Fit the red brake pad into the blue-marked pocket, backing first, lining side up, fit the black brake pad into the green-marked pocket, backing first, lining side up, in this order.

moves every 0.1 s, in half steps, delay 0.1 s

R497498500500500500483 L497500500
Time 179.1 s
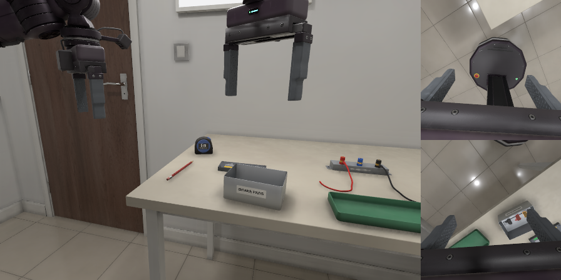C514 R520507341500600500433500574110e523411272 L438519369500600500567500426110e352492357

R498496503500494500500
R497494510499484502466
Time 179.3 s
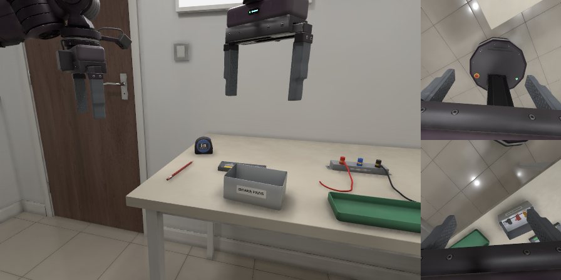C514 R520507341500600500432500573107e523411272 L438519369500600500567500426110e352492357

R500490520498474503500
R504484531495466503467
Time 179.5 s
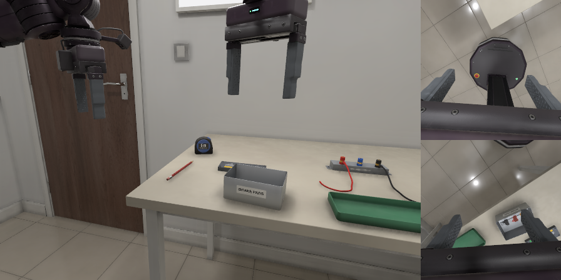C514 R520506343499600499425500566078e523411275 L438519369500600500567500426110e352492357

R504482537495462503500e493478558
R503482538496462502479e488464557
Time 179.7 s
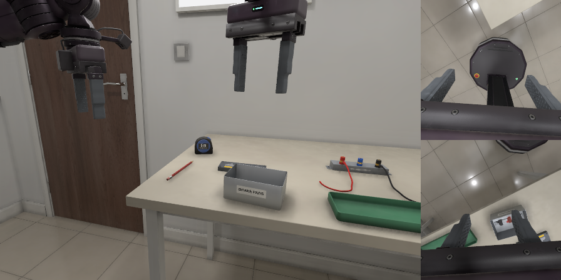C514 R521504347497600496416500555059e522408281 L438519369500600500567500426110e352492357

R504482537496462502500e486472560
R504482537494462501500e485482557 L497498498
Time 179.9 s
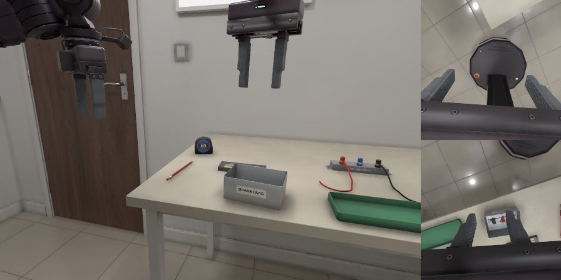C514 R522502351497600494409500542042e521405287 L438519370500600500567500426110e352492357

R506482535494462501500e484486556
R506482535494462501500
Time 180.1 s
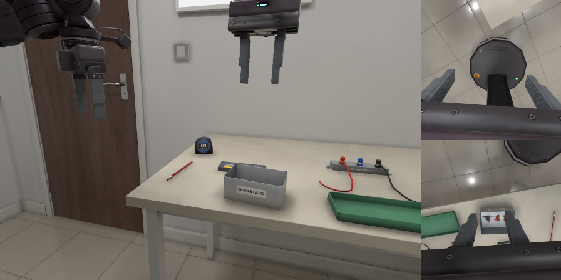C514 R523501355498600492404500528042e519403293 L438519369500600500567500426110e352492357

R506482535494462501500
R504482537494462501500
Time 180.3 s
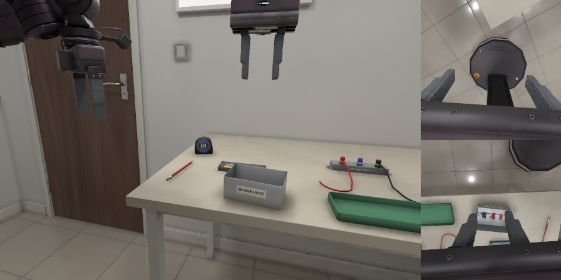C514 R523499359499599489401500514042e517402298 L438519369500600500567500426110e352492358

R506480538494462501500
R507480536494462498500
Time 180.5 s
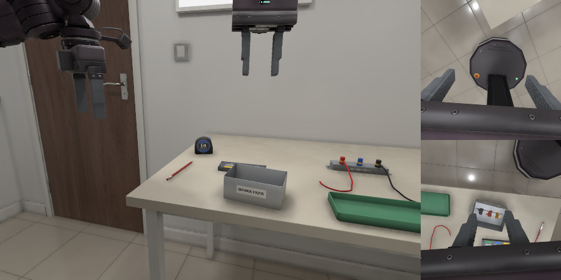C514 R524497363500599487400499499042e514400304 L438519369500600500567500426110e352492358

R507482536494462498500
R506484535494464498500
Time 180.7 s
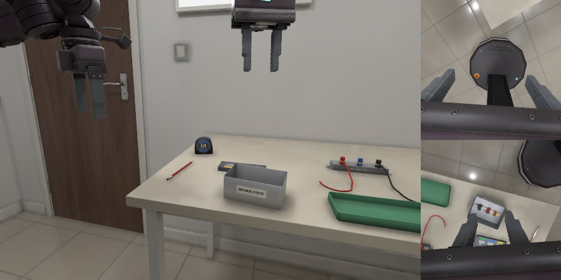C514 R525495368502599485401500485042e511399310 L438519369500600500567500426110e352492358

R506482535494464498500
R508482535494462498500e459492552
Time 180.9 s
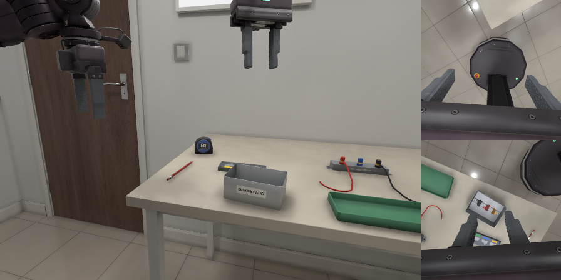C514 R526493372505598483404500471042e507399315 L438519369500600500567500426110e352492358

R508484532495462496500
R505484529495462496500
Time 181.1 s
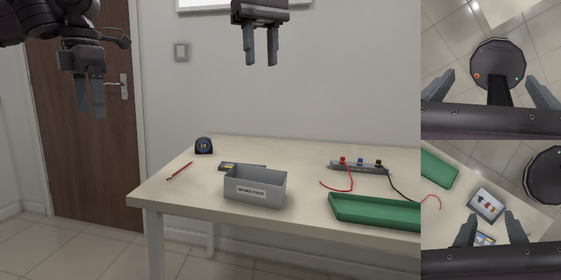C514 R527492376509598482410500457042e503397320 L437519370500600500567500426110e352492358

R506486525495462496500
R505488522495462496500
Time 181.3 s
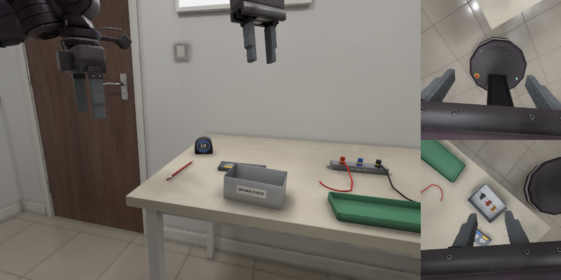C514 R528490379512597481417500445042e500397323 L437519370500600500567500426110e352492358

R505490517495462496500
R504492514497462495500
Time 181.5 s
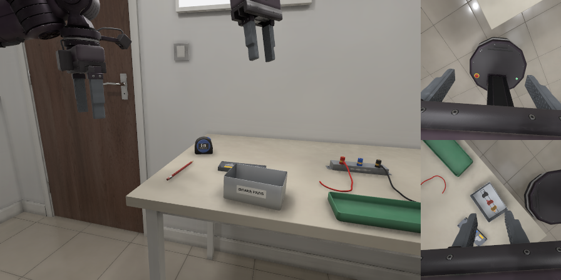C514 R529489381516597481426500433042e498396326 L437519370500600500567500426110e352492358

R504492511497462495500
R504494508497462495500
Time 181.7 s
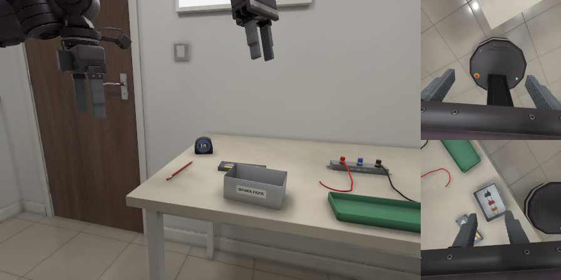C514 R529488383521596483436500423042e496395326 L437519370500600500567500426110e352492358

R502496504498464496500
R502498501498464496500
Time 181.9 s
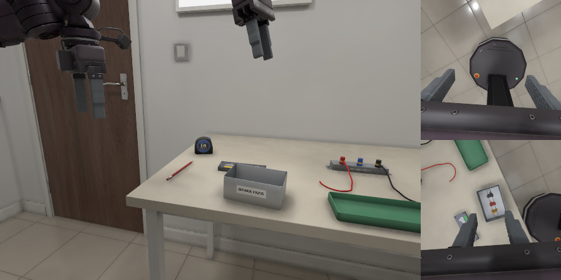C514 R530488384524596485448500415042e496394326 L437519370500600500567500426110e352492357

R503498500498466496500e506494492
R500498500498470496500
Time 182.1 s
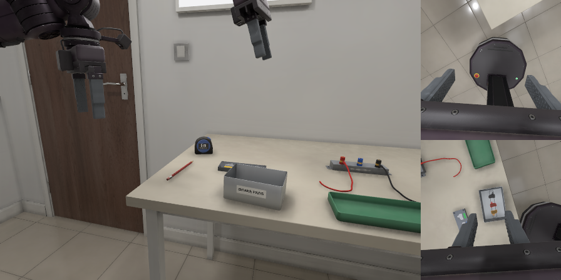C514 R530488384528595487460500408042e497392324 L437519370500600500567500426110e352492357

R498498499500482497500
hold
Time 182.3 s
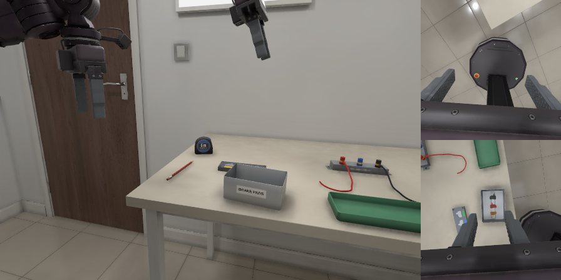C514 R530488384530595489467500406042e497392324 L438519369500600500567500426110e352492357

R500498497501498498500
hold
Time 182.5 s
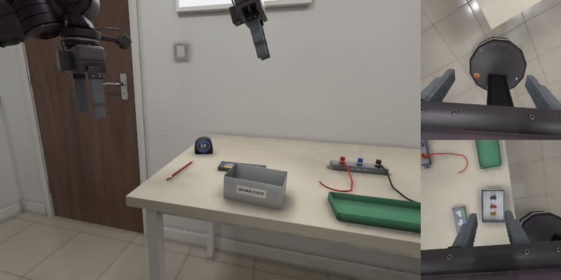C514 R530488384530595490468500405042e497391323 L437519370500600500567500426110e352492357

R500498497500500500500
R497502498 L498502499
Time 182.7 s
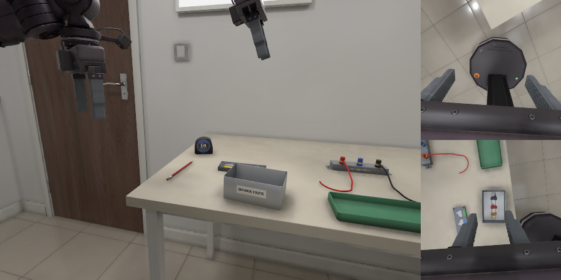C514 R530488384530595490468500405042e497391323 L437519370500600500567500426110e352492357

R497508498e498516506 L498508499e506512499
R498516499e498526503 L498518499e506524499
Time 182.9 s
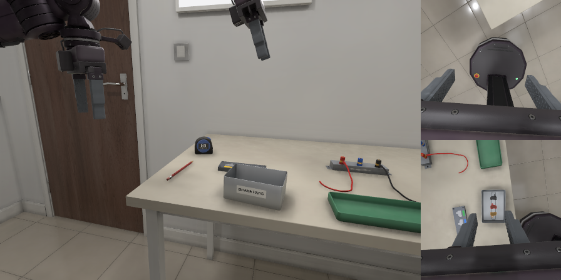C514 R530489384530595490468500405042e497392323 L437520370500600500567500426110e352492357

R500526497e498534503 L500526497e506532499
R500532497e498540503 L500532497e506538499
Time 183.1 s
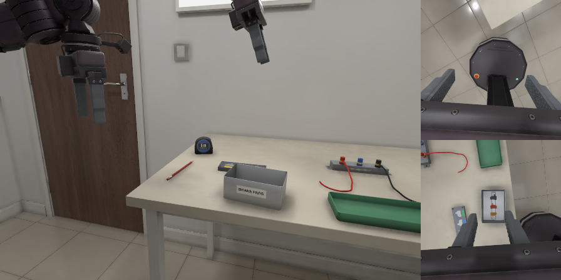C514 R530492384530595490468500405042e497395323 L437523370500600500567500426110e352496357

R498542496e499546504 L500540497e504542498
R498548496e501550506 L498550499e501542498
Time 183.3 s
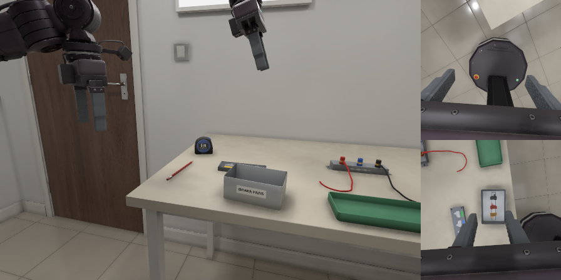C514 R530497384530595490468500405042e497400323 L437528369500600500567500426110e352500357

R500550497e501550506 L498550499e500540497
R498544499e498548506 L498544499e501540498
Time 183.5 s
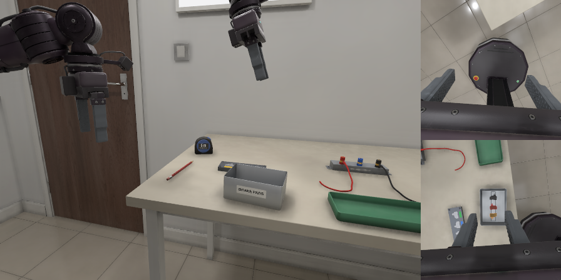C514 R530503384530595490468500405042e497405324 L437534370500600500567500426110e352505357

R497538498e499544504 L500538497e503540500
R498534496e498542503 L498536499e506540499
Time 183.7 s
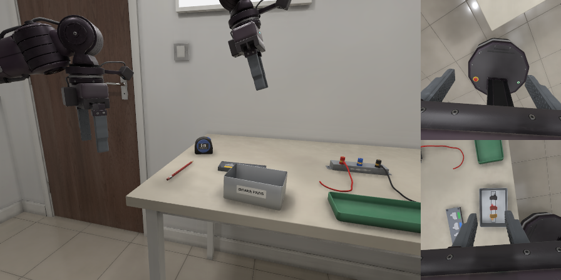C514 R530507384530595490468500405042e497410324 L437538370500600500567500426110e351509357

R500536497e498544503 L498538499e506542499
R498540499e499546504 L500540497e504542498
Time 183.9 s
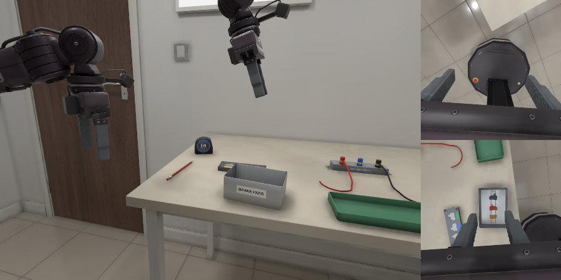C514 R530511384530595490468500405042e497414324 L437542370500600500567500426110e351513357

R497540498e499546504 L500538497e504542498
R500540497e499544504 L498538499e503542500
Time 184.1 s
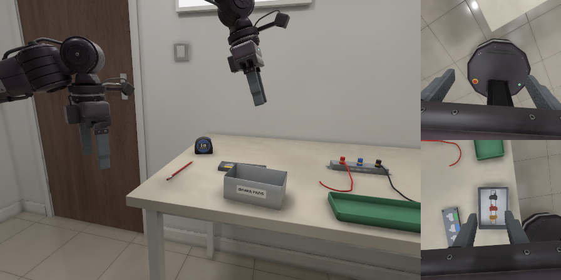C514 R530516384530595490468500405042e498419324 L437547369500600500567500426110e352518357

R500538497e498544503 L498538499e504542501
R498536499e498544503 L500538497e506542499
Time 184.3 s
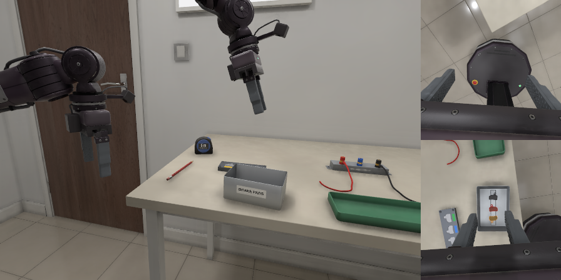C514 R530520384530595490468500405042e497423324 L437551370500600500567500426110e351522357

R497538498e498544503 L500540497e504542498
R498538496e498544503 L498538499e504542498
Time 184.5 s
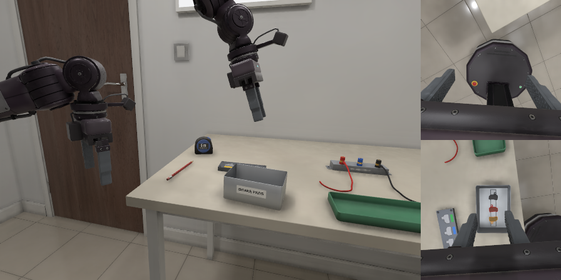C514 R530525384530595490468500405042e497427324 L437556369500600500567500426110e352527357

R500538497e499546504 L498538499e503542500
R500540497e499546504 L498540499e503542500
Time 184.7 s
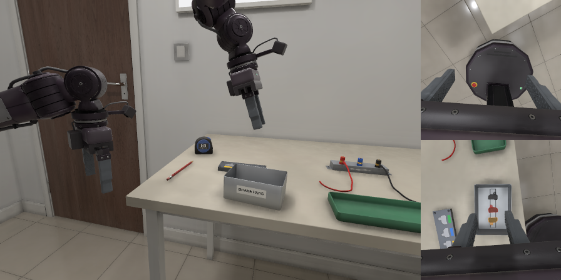C514 R530529384530595490468500405042e497432324 L437560369500600500567500426110e352531357

R500542497e499546504 L498542499e503542500
R498538499e499546504 L498540499e504542498
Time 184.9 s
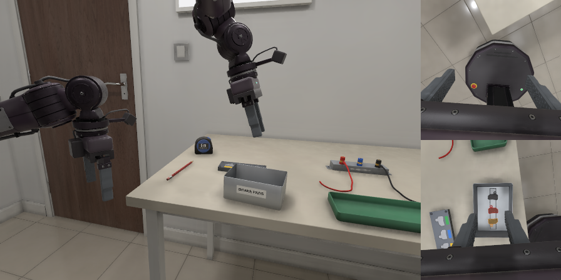C514 R530534384530595490468500405042e497436324 L437565370500600500567500426110e351536357

R498536499e498544503 L500538497e506542499
R498538496e498544503 L500538497e506542499
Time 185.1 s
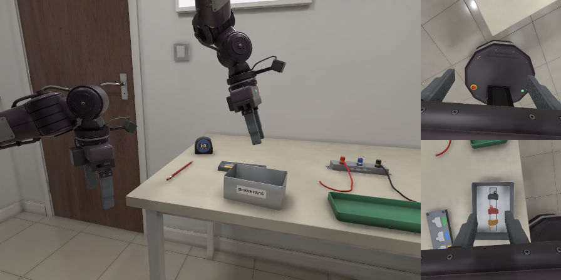C514 R530538384530595490468500405042e497441324 L437569369500600500567500426110e352540357

R498540496e498544503 L500540500e506542499
R498538499e499546504 L500540500e504542498
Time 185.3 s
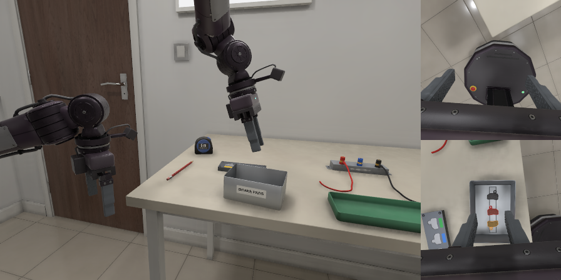C514 R530543384530595490468500405042e497445324 L437574370500600500567500426110e352545357

R498538499e499546504 L500538497e503542500
R500538497e498544503 L500538497e503542500
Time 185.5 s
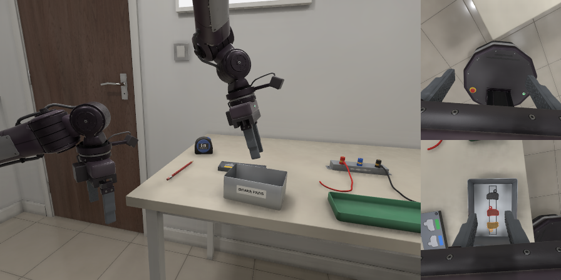C514 R530547384530595490468500405042e497450324 L437578369500600500567500426110e352549357

R500532497e498540503 L498532499e506542499
R498524499e496534502 L498524499e507538501
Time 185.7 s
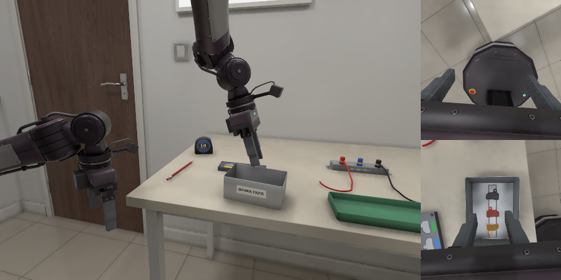C514 R530551384530595490468500405042e497454324 L437582369500600500567500426110e352554357

R498514499e498524503 L498514499e506526499
L498506499
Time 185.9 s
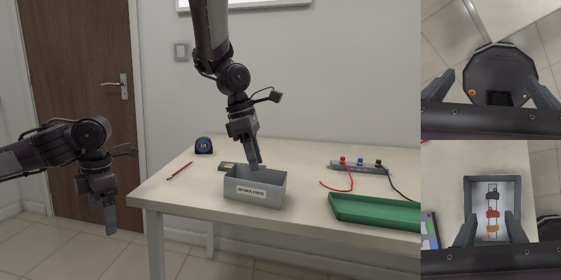C514 R530553384530595490468500405042e497456323 L437584369500600500567500426110e352557357

R500500497
hold
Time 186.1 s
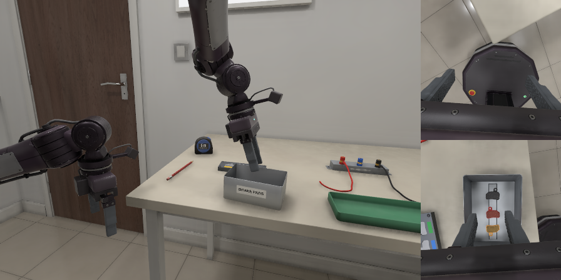C514 R530553384530595490468500405042e497456323 L437584370500600500567500426110e352557357

hold
hold
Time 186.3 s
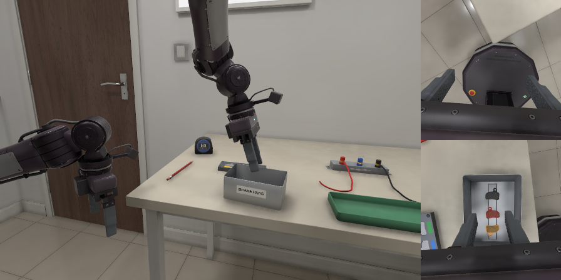C514 R530553384530595490468500405042e497456323 L437584370500600500567500426110e352557357

R500518497e505520507
R498538496e512536507
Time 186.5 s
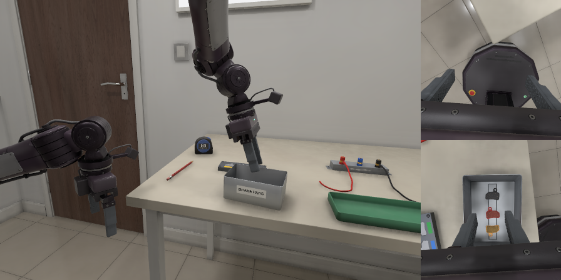C514 R530554384530595490468500405042e498458323 L437584370500600500567500426110e352557357

R498552496500502500500e513546510
R500556497e506542512
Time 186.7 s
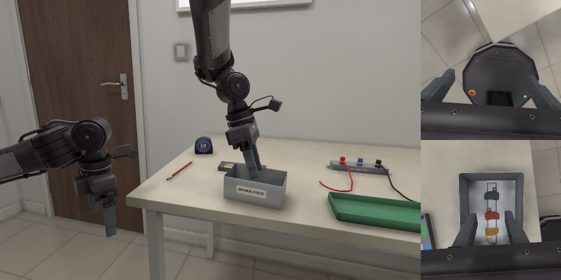C514 R530560384530595489467500405042e499462324 L437584370500600500567500426110e352557357

R500544497e505536509
R497526498
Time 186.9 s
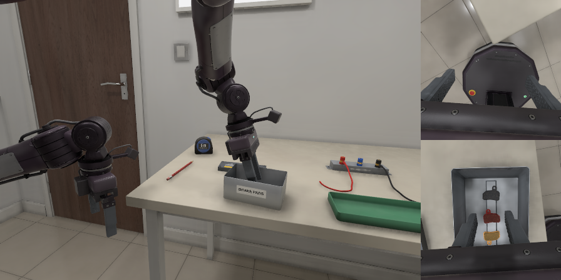C514 R530566384530595489467500406042e500466325 L437584370500600500567500426110e352557357

R498512496
hold
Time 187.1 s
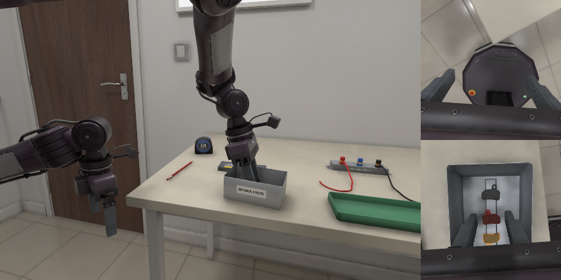C514 R530567383530595489467500406042e500467325 L437584370500600500567500426110e352557357

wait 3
R498498499
hold
R498498496
hold
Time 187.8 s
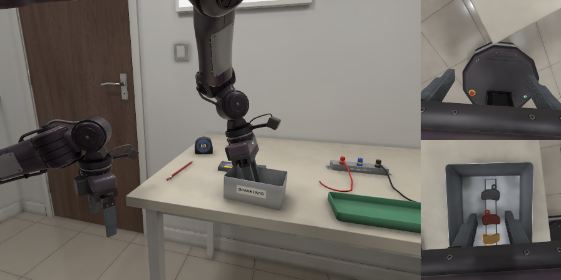C514 R530567383530595489467500406042e501467325 L437584370500600500567500426110e352557357

R498498499
R498498499
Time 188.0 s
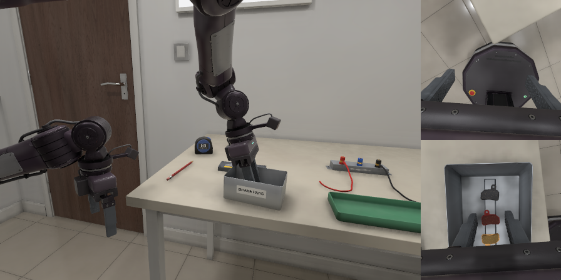C514 R530567383530595490467500406042e501467325 L437584370500600500567500426110e352557357

R498500499500500500494
R498504499
R498508499
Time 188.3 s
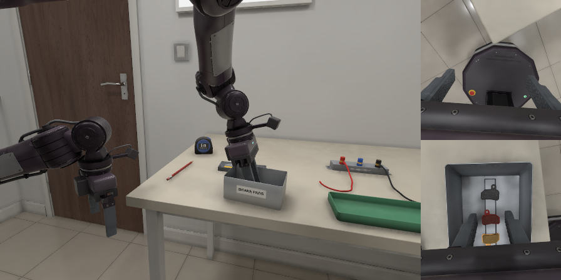C514 R530567383530595489467500406042e500467325 L437584370500600500567500426110e352557357

R500506500
hold
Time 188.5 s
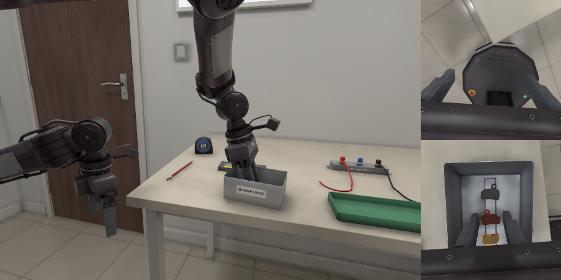C514 R530568383530595489467500406036e500468325 L437584370500600500567500426110e352557357

hold
R497498498500500500479
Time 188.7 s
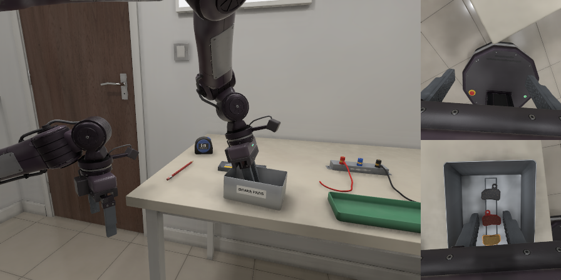C514 R530569384530595489467500406036e500468325 L437584370500600500567500426110e352557357

hold
hold
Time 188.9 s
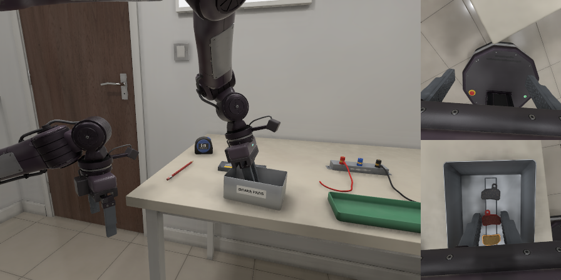C514 R530568384530595489467500406027e500468325 L437584370500600500567500426110e352557357

hold
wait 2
R500482497
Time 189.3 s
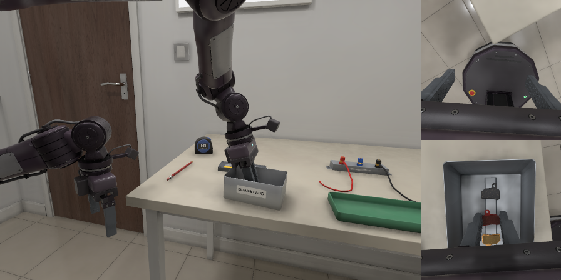C514 R530568384530595489467500406026e500468325 L437584370500600500567500426110e352557357

R500462497500498500500
R500438500500490500500
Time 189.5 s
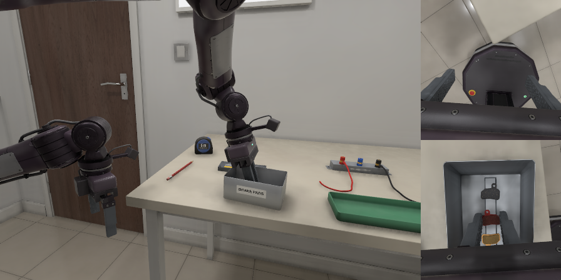C514 R530566384530595489467500405026e500466324 L437584370500600500567500426110e352557357

R499424502500478500500
R501438506500470500500
